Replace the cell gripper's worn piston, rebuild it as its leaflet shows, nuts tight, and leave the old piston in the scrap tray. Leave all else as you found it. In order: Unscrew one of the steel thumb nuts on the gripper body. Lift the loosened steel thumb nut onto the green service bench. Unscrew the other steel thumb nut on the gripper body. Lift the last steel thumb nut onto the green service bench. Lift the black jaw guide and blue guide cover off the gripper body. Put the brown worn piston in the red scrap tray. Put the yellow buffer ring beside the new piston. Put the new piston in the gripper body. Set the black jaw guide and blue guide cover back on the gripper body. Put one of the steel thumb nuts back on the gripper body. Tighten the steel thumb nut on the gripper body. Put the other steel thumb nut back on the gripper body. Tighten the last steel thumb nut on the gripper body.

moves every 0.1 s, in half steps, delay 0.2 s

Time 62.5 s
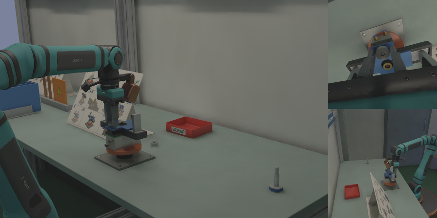C515 R448610615500600500449500586034

R498498500498630500500
R498500500498630500500
R500500500500630500500
R500498500500630500500
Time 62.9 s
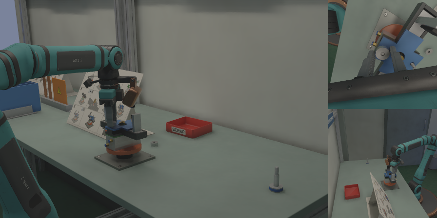C515 R448610615500600500526500597034

R499498498500632500500
R499498499500632500500
R498498499500616500500
R498498499500576500500
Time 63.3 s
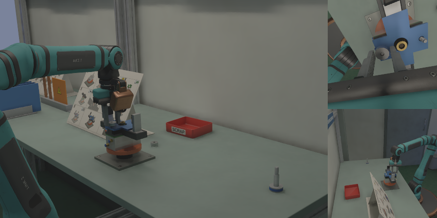C515 R448610615500600500588500548034

R498498500500536500466
hold
hold
hold
